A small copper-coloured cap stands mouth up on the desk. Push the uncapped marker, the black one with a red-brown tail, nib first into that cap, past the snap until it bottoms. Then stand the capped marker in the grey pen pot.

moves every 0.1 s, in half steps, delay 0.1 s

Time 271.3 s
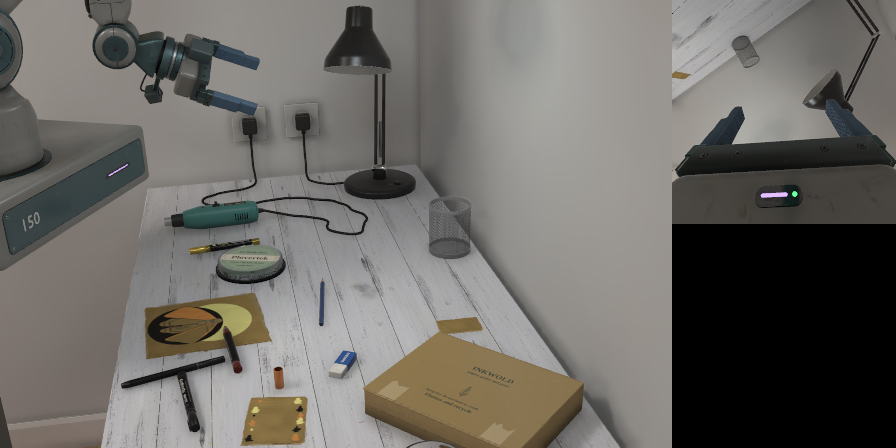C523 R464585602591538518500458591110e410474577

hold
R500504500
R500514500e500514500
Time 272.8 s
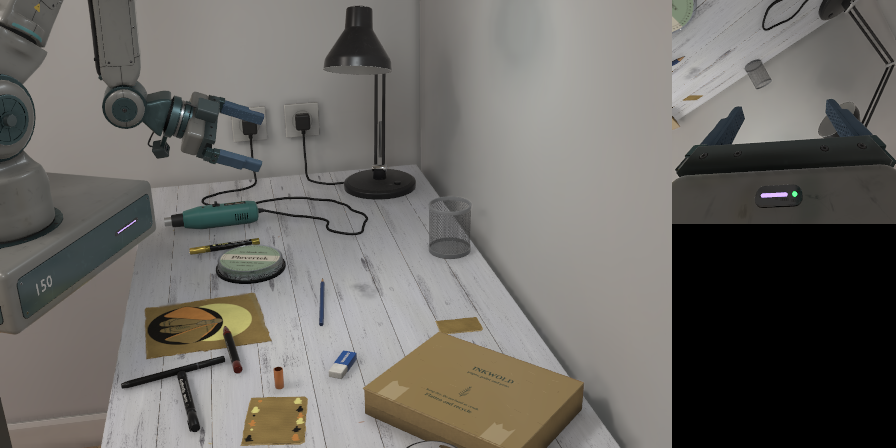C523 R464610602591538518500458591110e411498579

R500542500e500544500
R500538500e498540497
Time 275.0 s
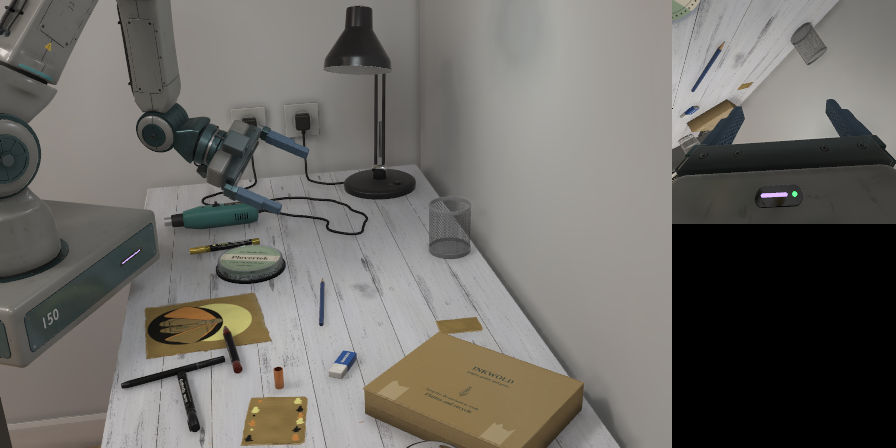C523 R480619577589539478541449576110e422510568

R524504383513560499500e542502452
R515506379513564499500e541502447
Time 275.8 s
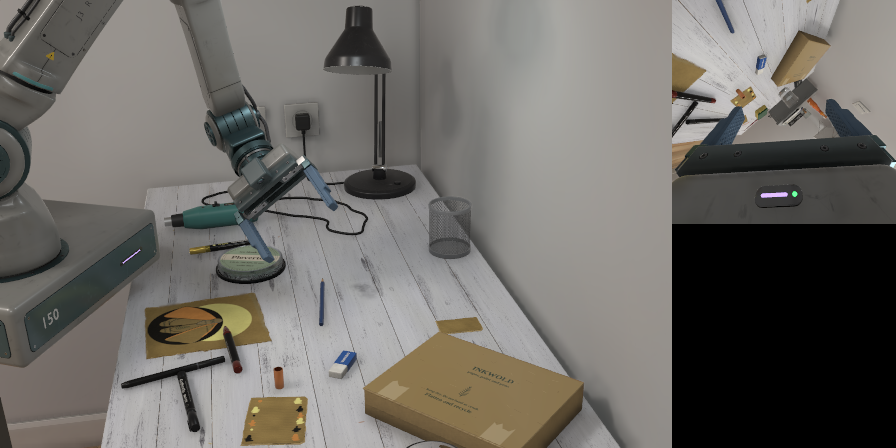C523 R482622528540550423580440502110e438511545

R447514406520580498500e517504415
R443514418520580498500e510502412
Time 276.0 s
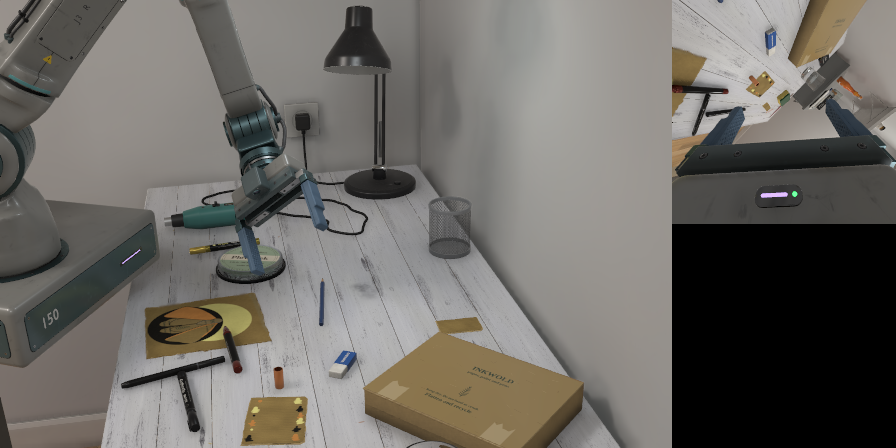C523 R478624518518555418576440477110e441511536

R442512429520580498500e505502410
R444512440519580496500e500504410
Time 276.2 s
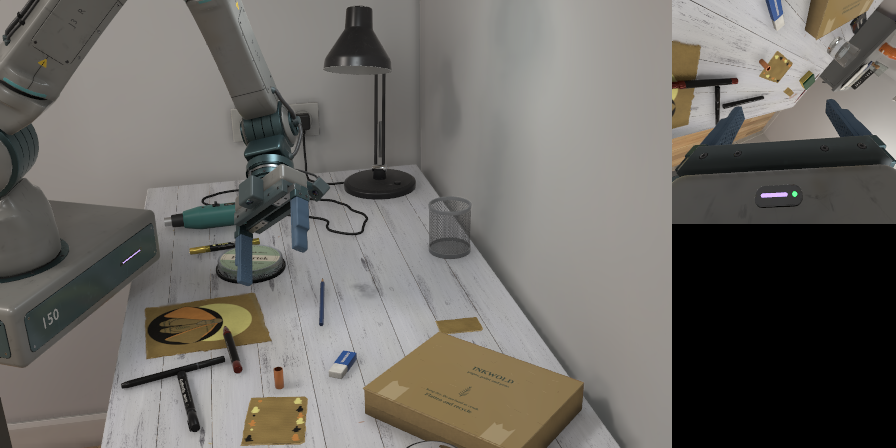C523 R472625509496560420566442452110e442511528

R446508452519580496500e491504411
R450506464521578497500e485504412
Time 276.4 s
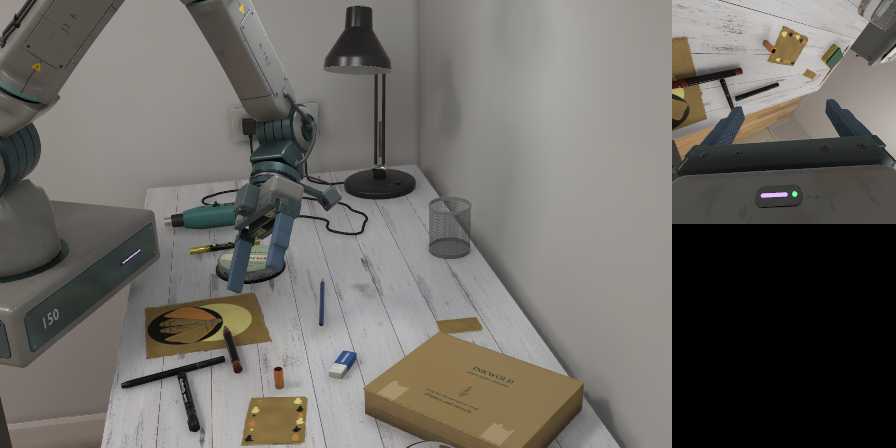C523 R467626503475566429548445432110e442512518

R458504473521578497500e479502413
R465502478520576495500e475502418
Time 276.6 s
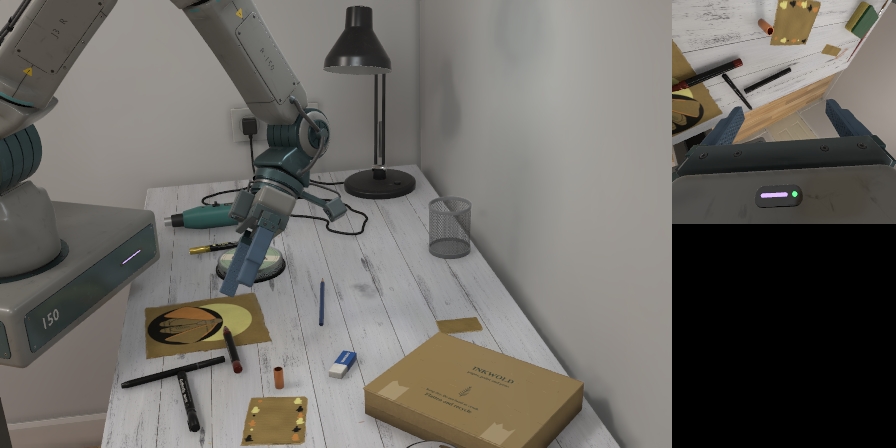C523 R461627499457571444527450417110e440512509

R473498485520574495500e470504421
R482494489522572495500e464502424
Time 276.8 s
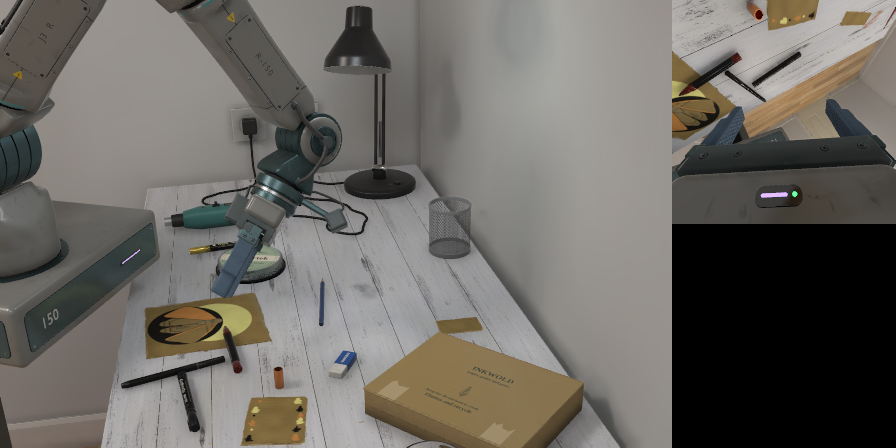C523 R458627497445575462502456410110e438512501

R490490490522570495500e460502428
R496486489521566493500e456502433
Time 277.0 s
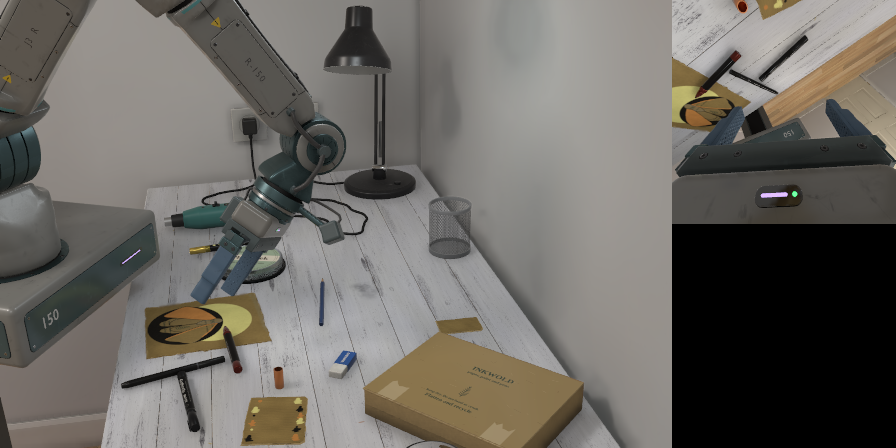C523 R456626496440578483478464410110e434512493

R503482489519562494500e454502439
R511478487519560494500e455502445
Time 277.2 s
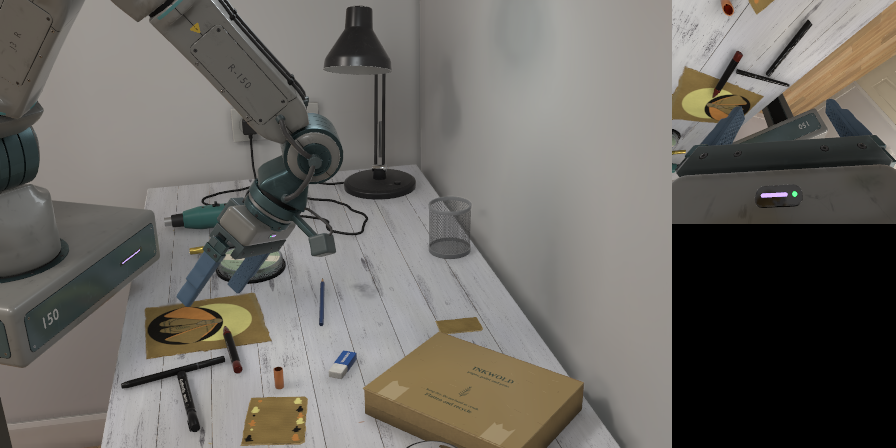C523 R456625495440580504456471415110e430513486

R515478485519556494500e456504449
R516476480518552492500e454502455
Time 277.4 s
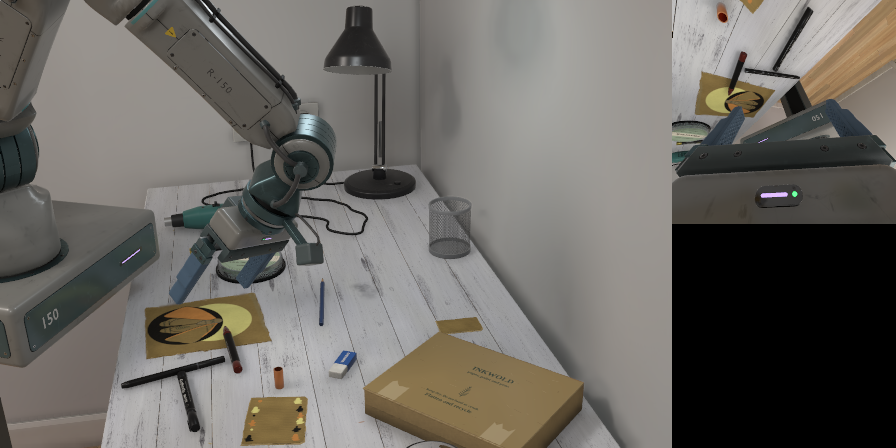C523 R457622494444580522438478425110e425513480

R516474480518546492500e455502461
R518474479517542493500e458502466
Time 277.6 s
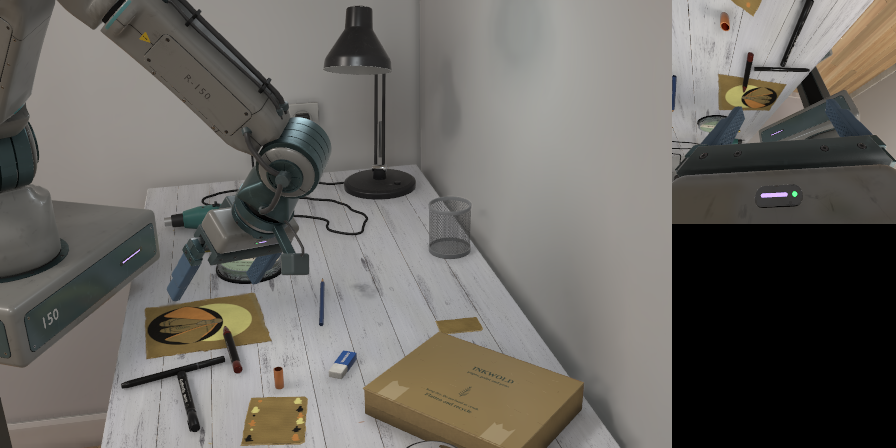C523 R459620492452580537424484436110e421513476

R517474477514538492500e461502471
R517476477512534493500e463502475
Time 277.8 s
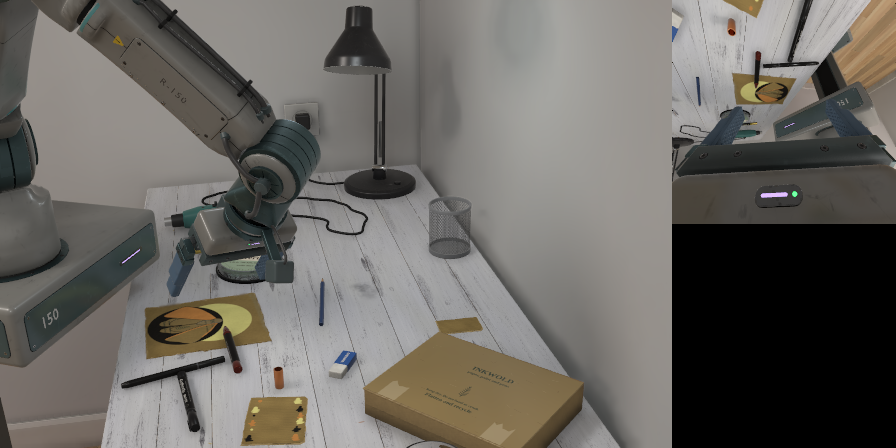C523 R461617489461578549415490448110e416513472

R515478478512530493500
R512480480510526494500
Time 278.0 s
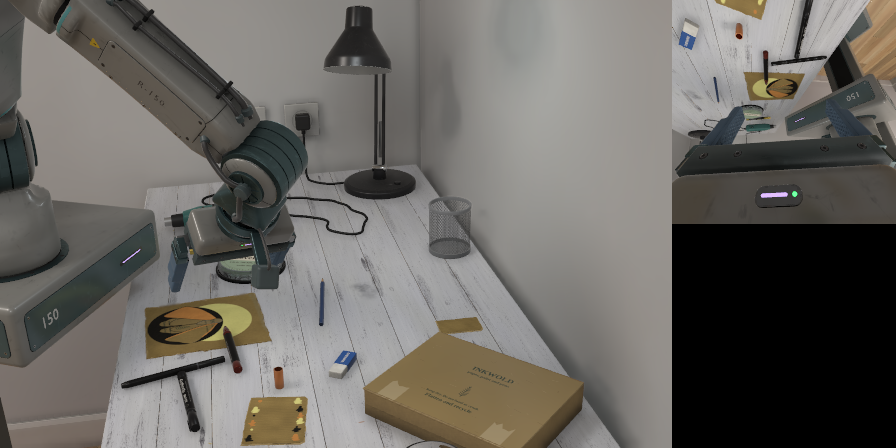C523 R462614487469577556409494459110e412513470

R509482483509520495500
R507486487505516497500
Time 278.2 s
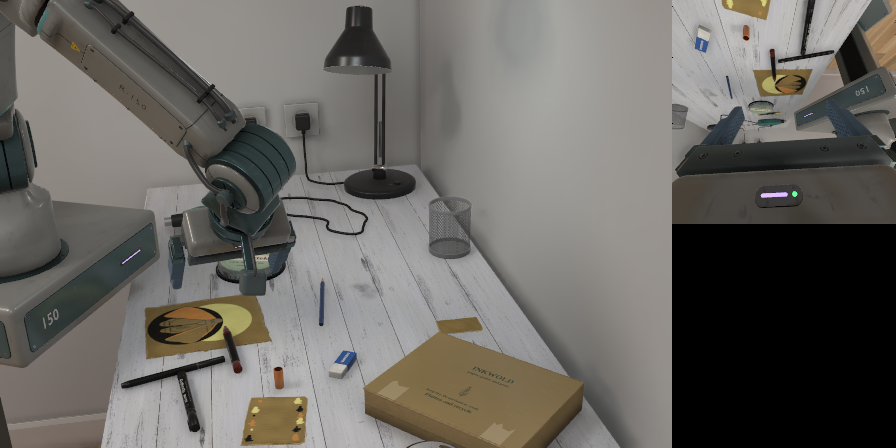C523 R464612484476575562406497467110e410513468

R506492490503510498500
R503496494502506499500
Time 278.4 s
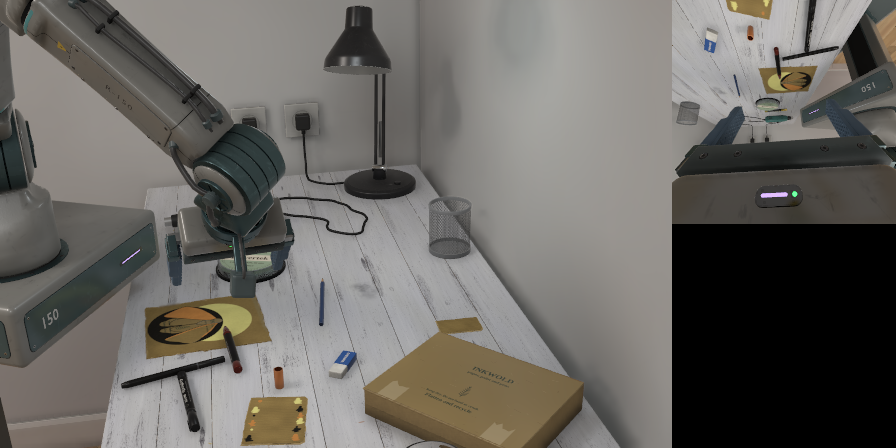C523 R465611483481574565404499473110e408513467

hold
hold
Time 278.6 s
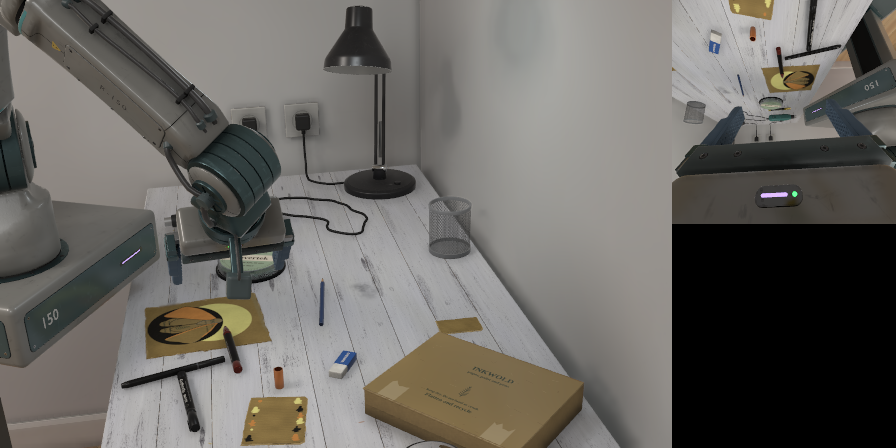C523 R465610482483573566403500475110e407513467

hold
R499508507500500500460
R498520513500500500460e500508491
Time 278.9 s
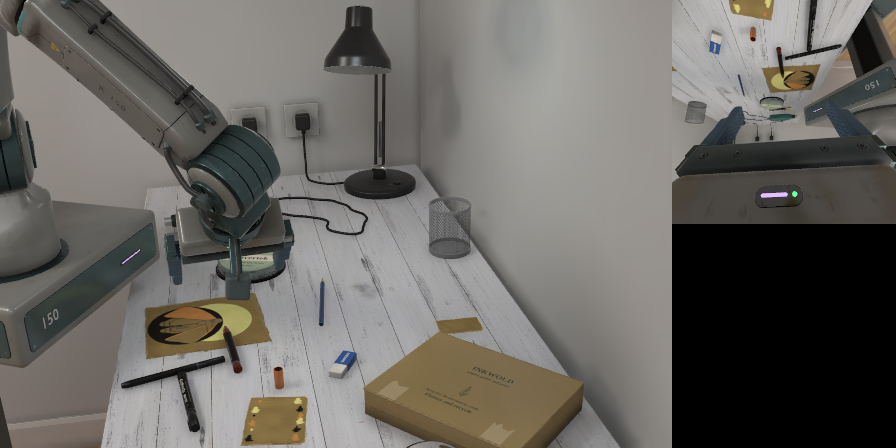C523 R465610482483573566403500476110e407513467

R496540525502500499460
R494558535502498499460
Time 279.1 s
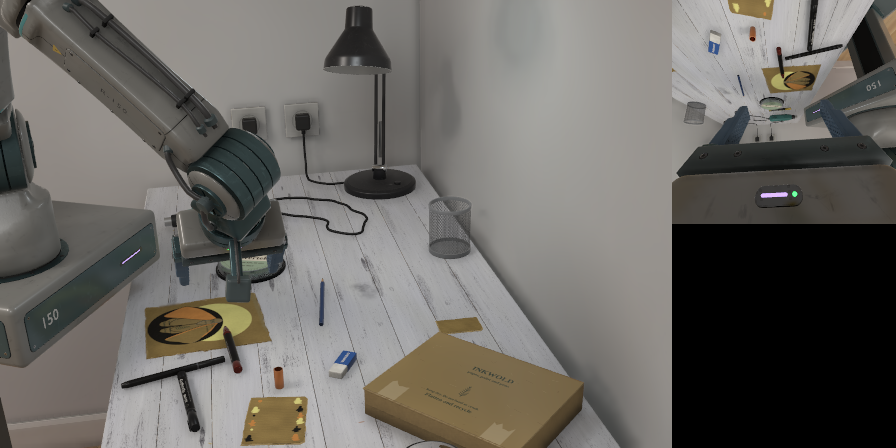C523 R465612483483573566403500476080e408514467

R493574545500498500461
R493582550
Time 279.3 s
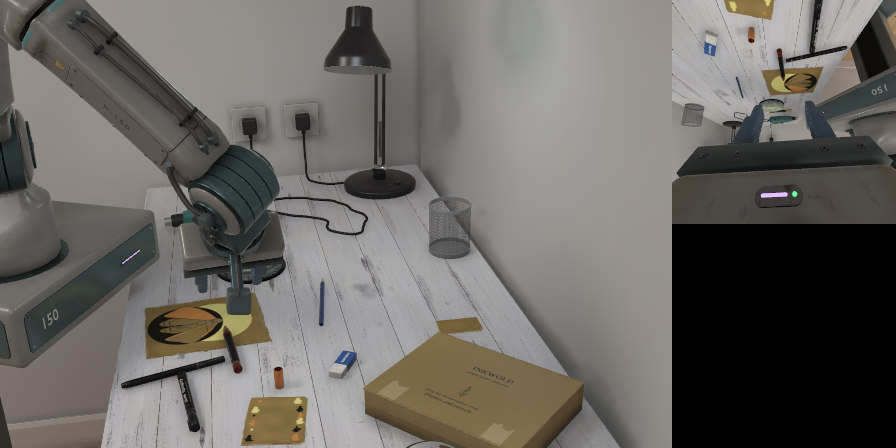C523 R464618487483573567403500475040e409516465

R493584550
R493584550501498497500
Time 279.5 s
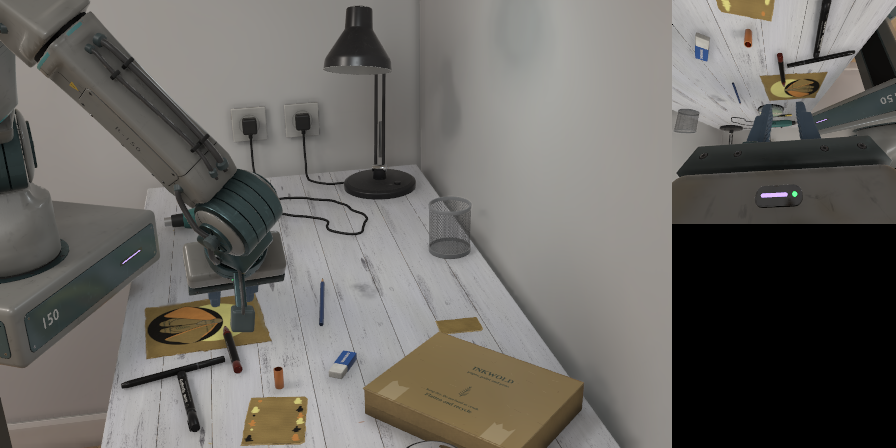C523 R464626492483573566403500475031e412519463

R493578545e530544476
R493570541e527542478
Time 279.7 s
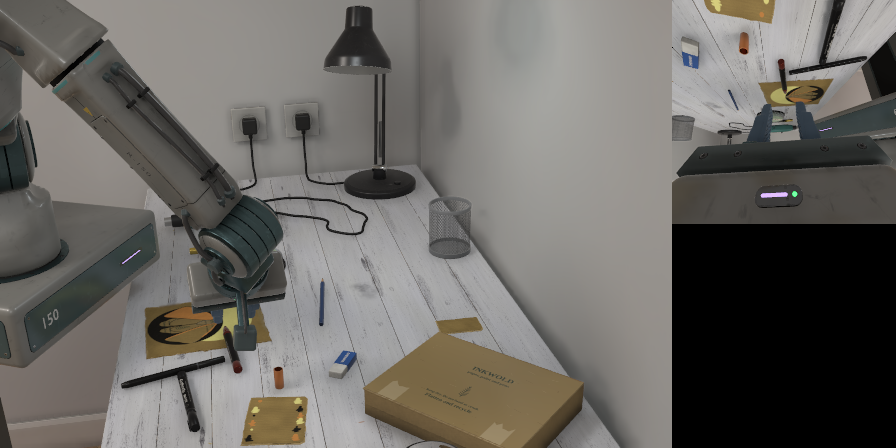C523 R463635497483573566403500474031e416523461

R495550528
R496532518
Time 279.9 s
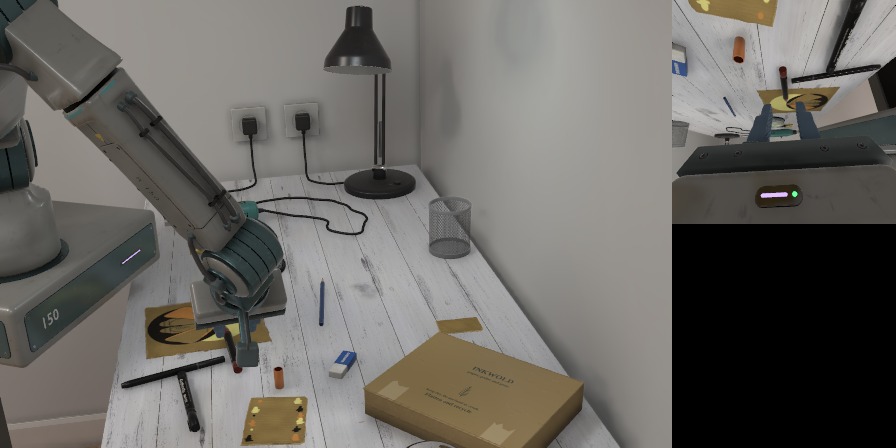C523 R462642501482573566403501474031e419528459

R497514506
hold
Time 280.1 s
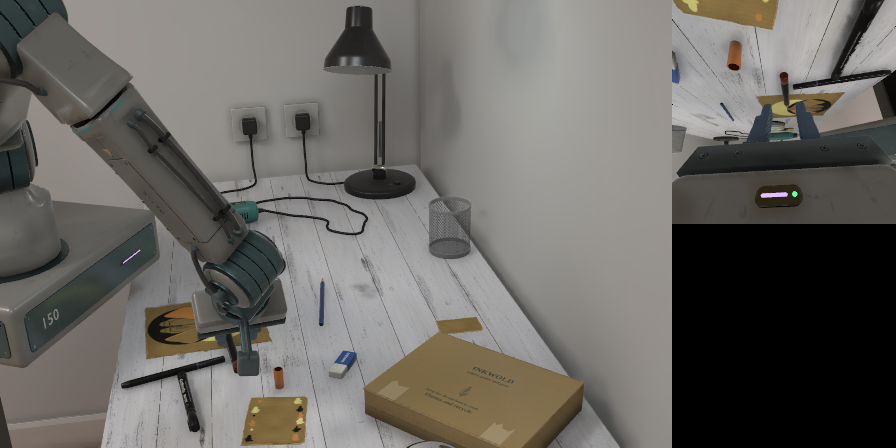C523 R462646504483573566403501474031e420530458

R500500500
hold
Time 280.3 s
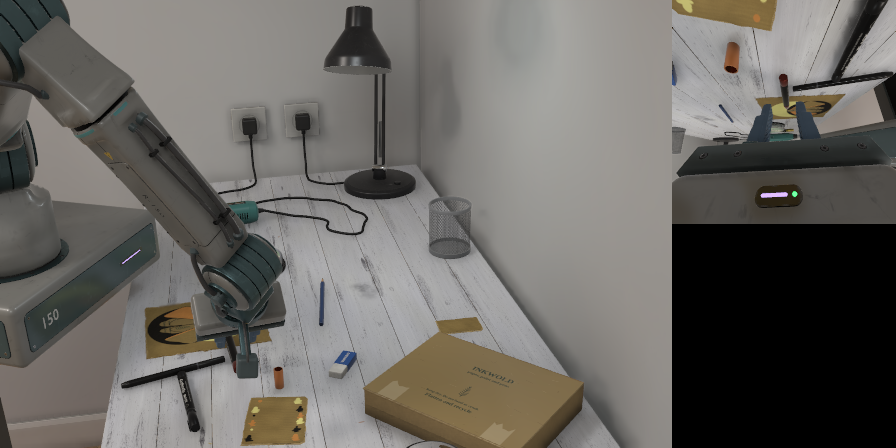C523 R461647504483573566403501474031e420530458

hold
R500504500
R498510501
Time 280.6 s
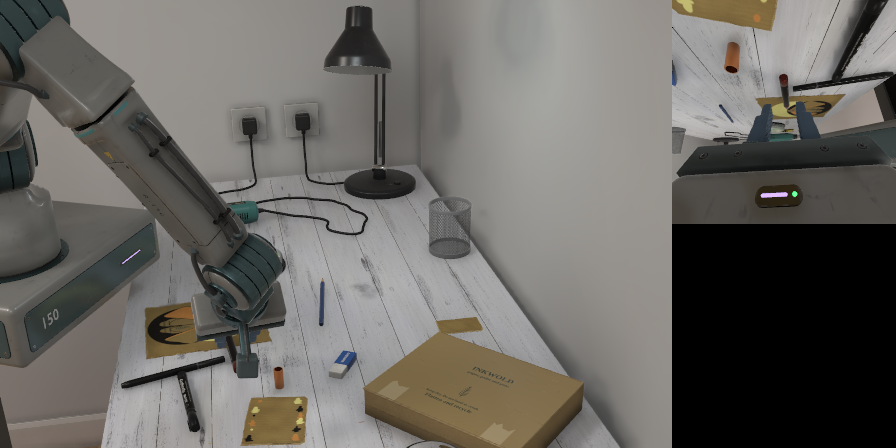C523 R461647504483573566403501474031e421530458

R497520504
R498528508
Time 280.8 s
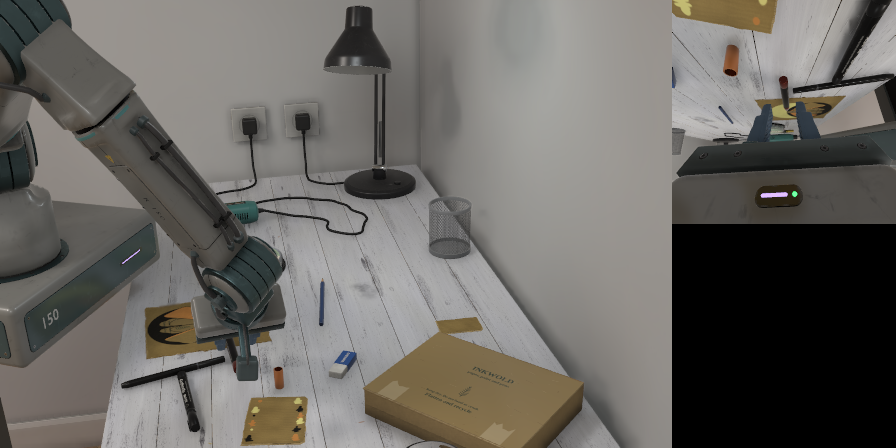C523 R461648504483573566403501474031e421531457

R497534511
R495536512
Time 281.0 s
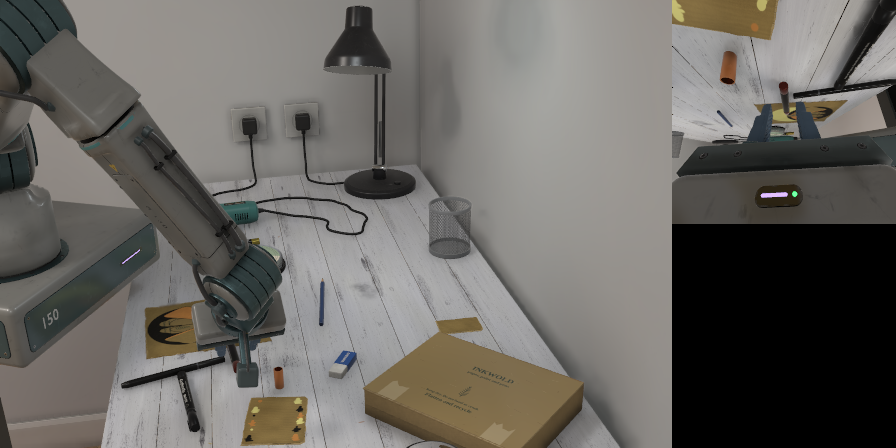C523 R461651505483573566403500474031e422533457

R495530512
R497522511
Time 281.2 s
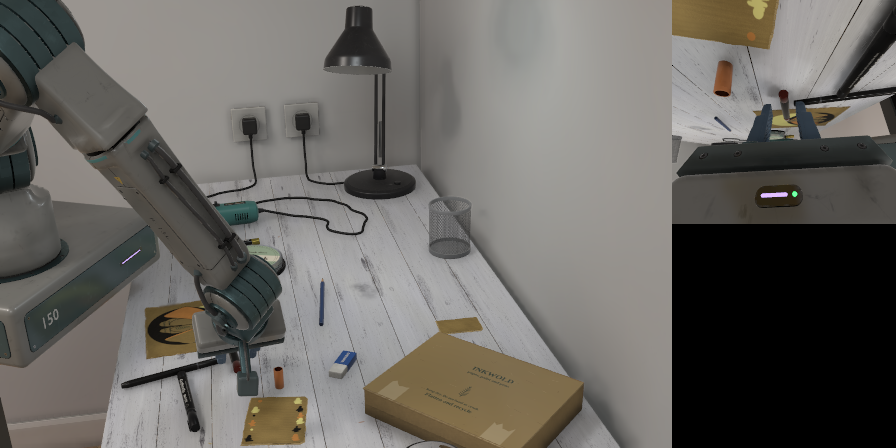C523 R460655506482573566403500474031e424536456

R498512505
R499506503
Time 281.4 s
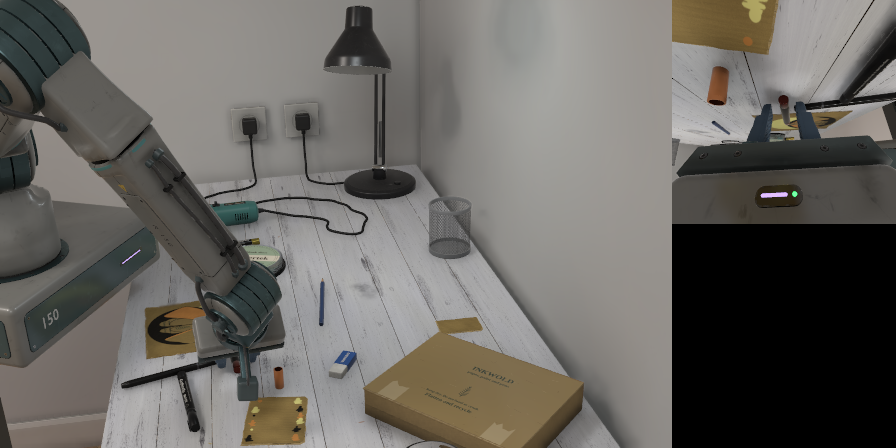C523 R460657507482573566403500474031e425537456

hold
R501502502500500500469
hold
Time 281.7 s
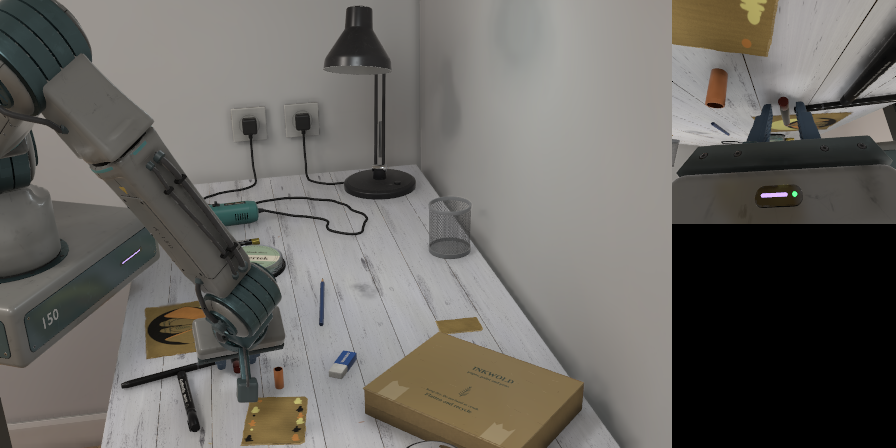C523 R460657507482573566403500474031e425538455

hold
hold
hold
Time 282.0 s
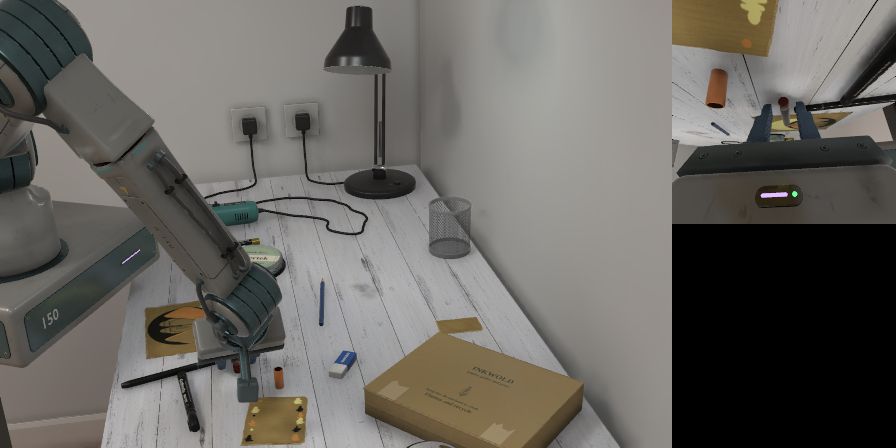C523 R460657507482573566403500474031e426538456

hold
R501502502
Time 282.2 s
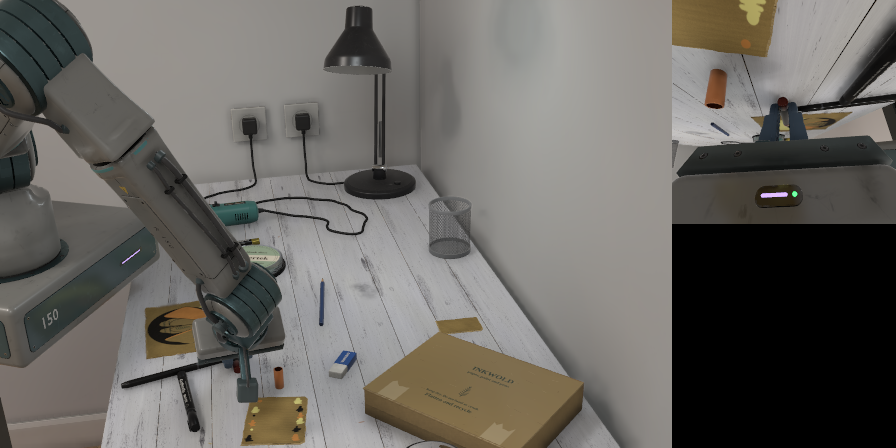C523 R460657507482573566403500474011e426538456

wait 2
R501496502
R501488502
R500474500
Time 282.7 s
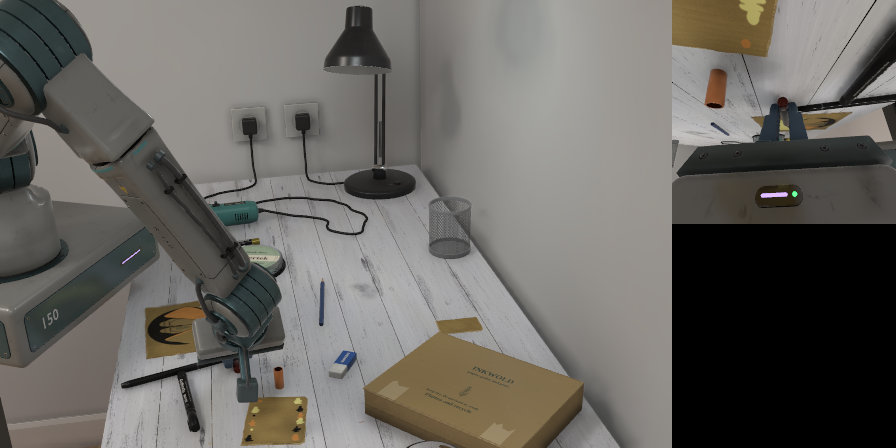C523 R460657507482573566403500474011e425538456

R501458497499498498500
R503442494496488489500
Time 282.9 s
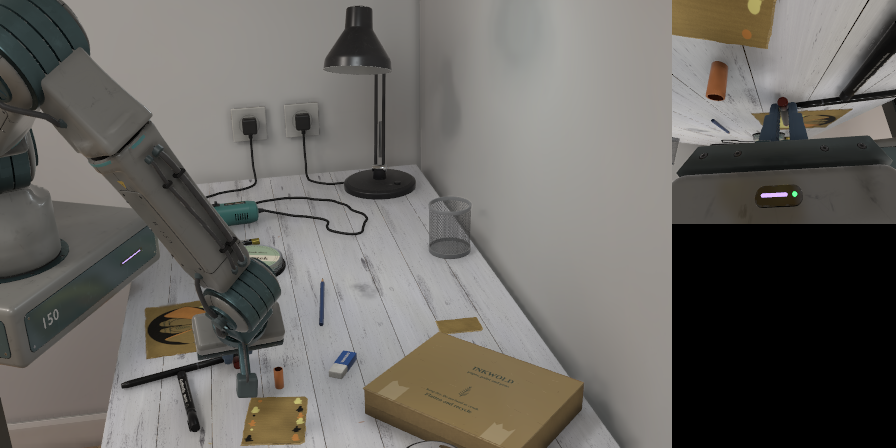C523 R460655507482573566403500474011e424536456

R504434491493476479500e464440525
R506440490490468469500e461444524
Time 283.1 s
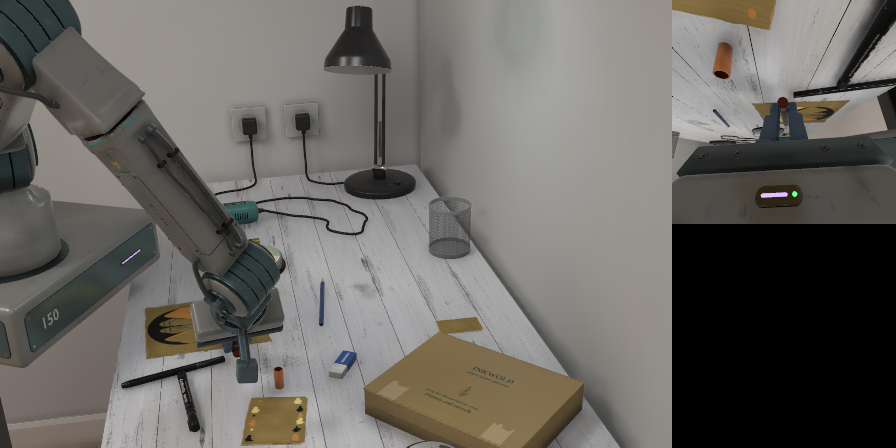C523 R460649507483574565404503471011e422531458

R508454489488462466500e464450522
R509462488488460463500
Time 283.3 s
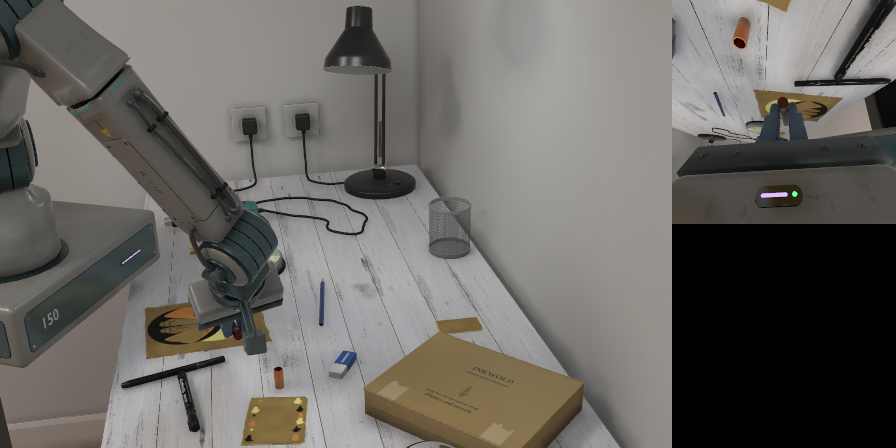C523 R461643506484578560409512461011e418525461

R511464487488460463500
R511466487488460463500
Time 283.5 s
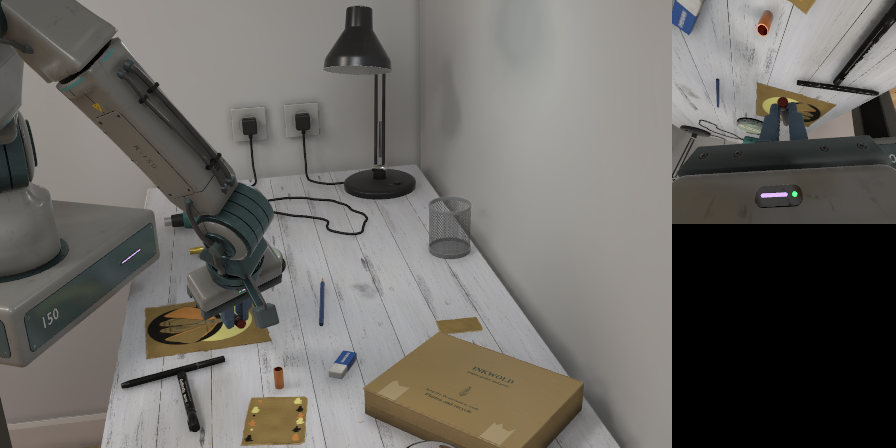C523 R462639505487583554418522448011e414520463

R512468489486460462500
R512470489486460462500
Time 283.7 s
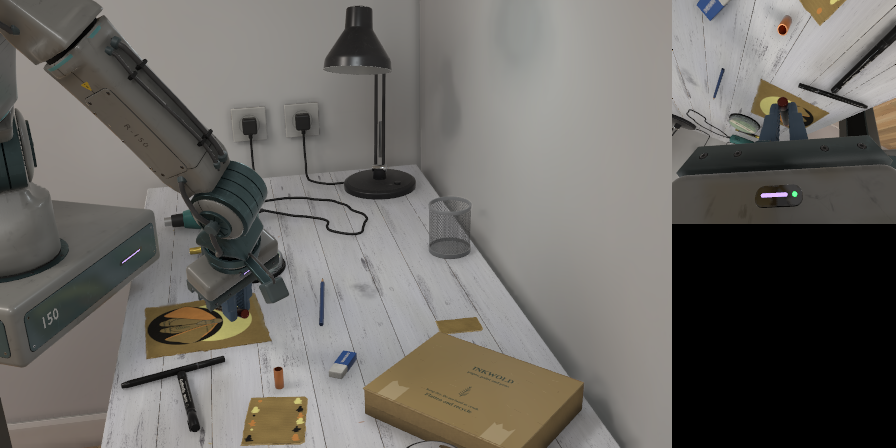C523 R463635503491586549429530436011e411516465

R513472486488460463500
R513474486488460463500
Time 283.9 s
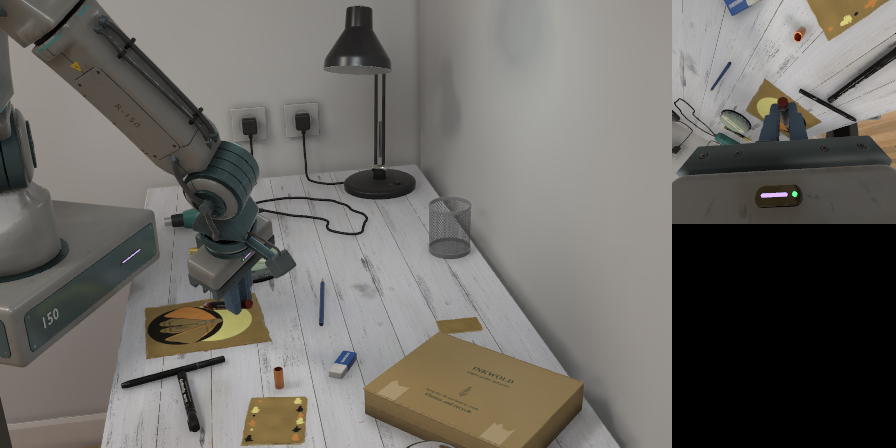C523 R464632502497590544444535425011e407513467

R516476487488460463500
R513478490487460461500
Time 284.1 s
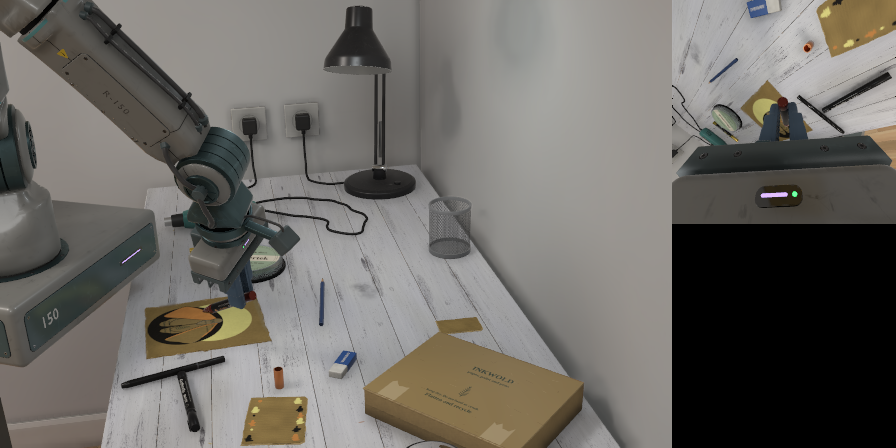C523 R466629500503591541460538417011e403511468

R515482489487460461500
R515484489488460463500e457504485
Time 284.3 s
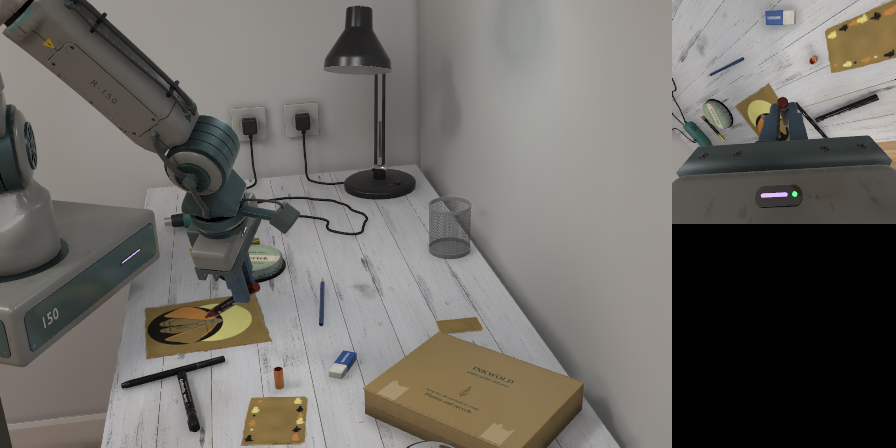C523 R467627499511592537477539411011e399510468

R516486491488460463500e458510478
R515488494488460463500e459514475
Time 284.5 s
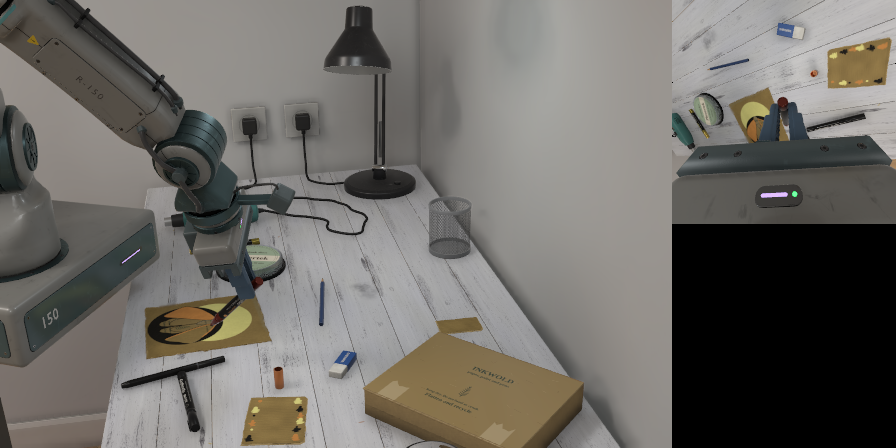C523 R469625498518592535496537407011e394510467

R515490494487460461500e461518471
R515492494487462461500e461524467
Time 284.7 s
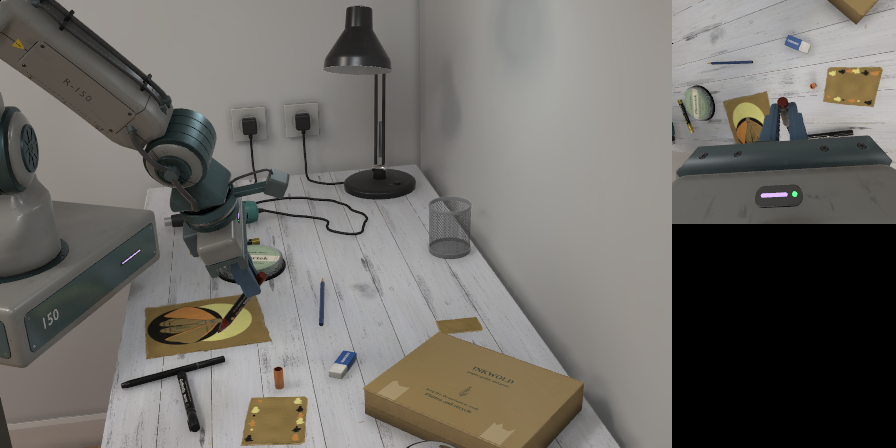C523 R470624497526590535514532406011e390511464

R514494497488462463500
R514498497488460463500
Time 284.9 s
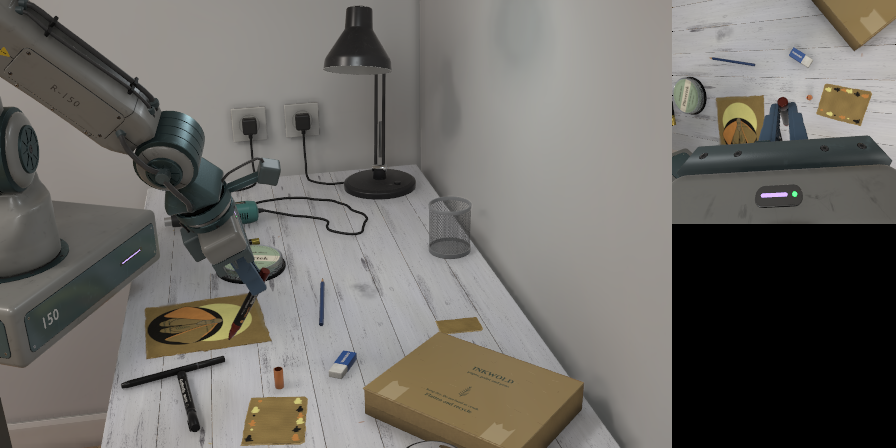C523 R472623496534588534530525408011e386513461

R513502499488460463500
R513508499490466466500
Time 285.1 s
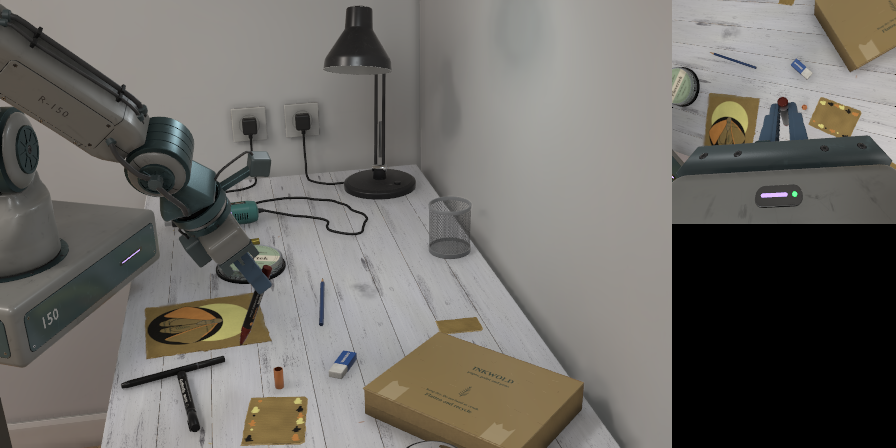C523 R473622496540584536546516412011e383517457

R513512502493474474500
R510514501494486485500
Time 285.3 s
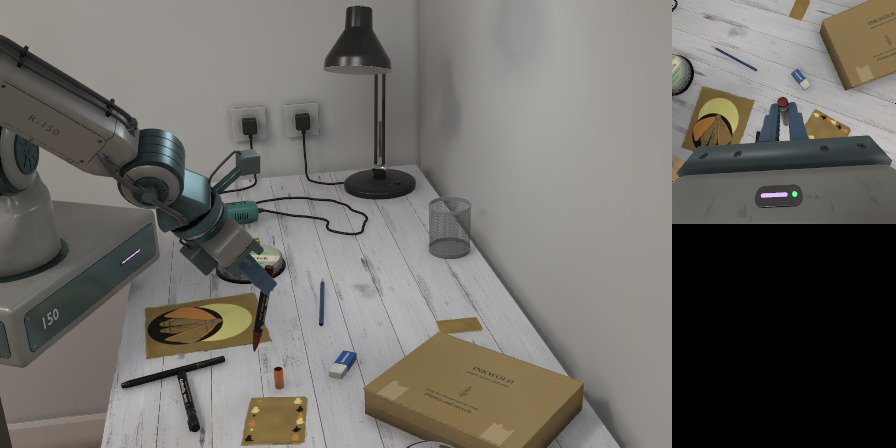C523 R475623496546580538558506419011e380522452

R505512502497494495500
hold
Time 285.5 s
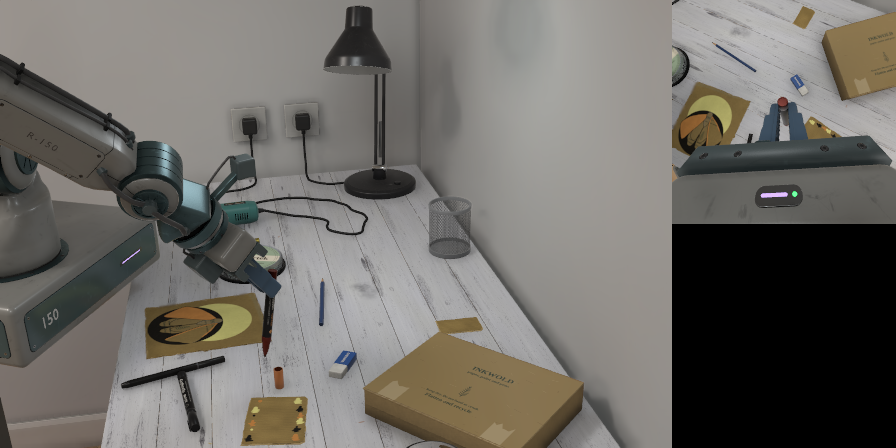C523 R476625496549578539563500422011e380525450

hold
hold
